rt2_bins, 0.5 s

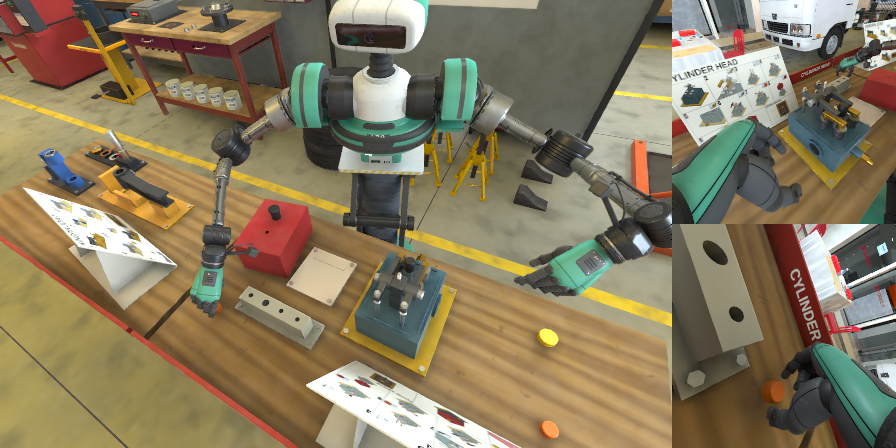R 553 -439 827, 6 -34 -94, 98 18 0, 27, tips 15 18 125, 15 75 126, 6 43 74, -10 40 66, -22 39 59. L 492 347 1040, -35 -42 -84, -77 64 0, 29, tips 15 -16 124, 15 -77 125, 6 -44 74, -10 -40 66, -21 -39 59. Base. Camera 938 73 1647, -66 -19 -73, -17 98 -10

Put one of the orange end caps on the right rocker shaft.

0 128 128 123 128 128 128 221 128 132 127 128 123 127 128 128 128 128 128 128 128 128 128 128 128 128 128 128 128 179 128 128 128 128 128 128 128 128 128 128 128 128 128 128 128 128 128 128
